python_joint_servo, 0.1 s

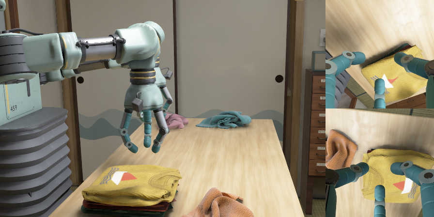R joints 109 36 -102 78 -112 112 29, 574 -248 1019, 0 0 -100, -91 41 0, 39, tips 0 -28 147, 24 14 146, -24 14 147. L joints 97 15 -79 84 -132 130 23, 523 38 1028, 0 0 -100, 100 0 0, 50, tips 0 33 146, 29 -17 147, -28 -16 147. Torso joints 324. Base. Camera 796 -1118 1290, -20 96 -20, 98 19 -3
right.servo_j([1.894, 0.627, -1.783, 1.367, -1.953, 1.953, 0.505])
right.gripper.move(0.039)
right.move_thumb(0.000, -0.028, 0.147)
right.move_index(0.024, 0.014, 0.146)
right.move_middle(-0.024, 0.014, 0.147)
left.servo_j([1.700, 0.260, -1.380, 1.458, -2.297, 2.272, 0.396])
left.gripper.move(0.050)
left.move_thumb(0.000, 0.033, 0.146)
left.move_index(0.029, -0.017, 0.147)
left.move_middle(-0.028, -0.016, 0.147)
torso.move(0.324)
base.move(0.000, 0.000, 0.000)

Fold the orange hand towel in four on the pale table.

right.servo_j([1.873, 0.608, -1.770, 1.324, -1.970, 1.954, 0.658])
right.gripper.move(0.040)
right.move_index(0.024, 0.014, 0.147)
right.move_middle(-0.024, 0.014, 0.146)
left.move_thumb(0.000, 0.034, 0.147)
left.move_index(0.028, -0.017, 0.147)
